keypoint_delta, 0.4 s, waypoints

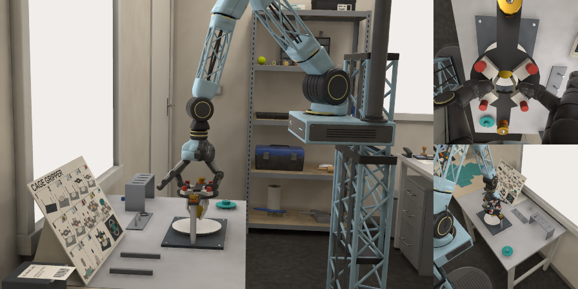R -54 420 1671, 0 100 -1, -100 0 6, 48, tips 0 -37 158, 30 124 157, 0 35 160, -30 124 158. Base. Camera 574, 0 15 99, 100 -3 0

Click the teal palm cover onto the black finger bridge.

R507469522505499501496499500t500500500i500501500m500500499r500501499 B500500500
